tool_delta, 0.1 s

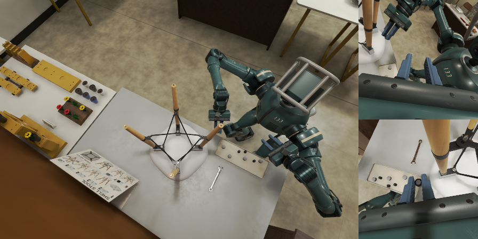R 156 1033 378, -2 75 -66, -100 0 3, 15. L 356 882 276, -36 46 81, 86 -17 48, 28. Base. Camera 2003, -5 91 40, 100 6 0

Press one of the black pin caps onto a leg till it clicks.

R519545472493501507485 L500500500 B500500500
